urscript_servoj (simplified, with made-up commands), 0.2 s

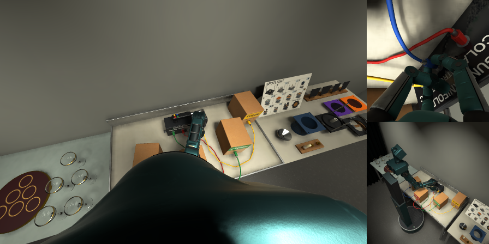R joints 26 17 80 -9 -108 -36, 473 -166 904, 43 6 -90, 89 13 43, 24, tips 0 30 106, 13 8 153, -14 8 153. Torso joints 830. Base. Camera 96 -14 1709, 50 -11 -86, -20 -98 0
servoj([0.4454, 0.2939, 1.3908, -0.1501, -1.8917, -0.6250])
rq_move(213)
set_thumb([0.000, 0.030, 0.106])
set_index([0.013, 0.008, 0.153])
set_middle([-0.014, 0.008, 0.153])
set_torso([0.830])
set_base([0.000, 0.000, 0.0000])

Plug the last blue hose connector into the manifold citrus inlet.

servoj([0.4349, 0.3181, 1.3556, -0.1476, -1.8802, -0.6123])
rq_move(239)
set_index([-0.001, -0.001, 0.145])
set_middle([0.000, -0.001, 0.145])
set_base([0.000, 0.000, 0.0001])
